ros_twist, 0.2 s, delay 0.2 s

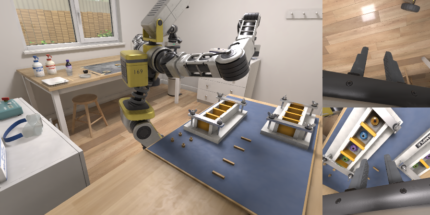R 331 -350 250, 0 0 -100, 99 -16 0, 32. L 330 350 200, 0 0 -100, -100 2 0, 32. Base. Camera -309 -953 452, 35 83 -42, 92 -39 1

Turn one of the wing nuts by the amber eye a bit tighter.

finished: true
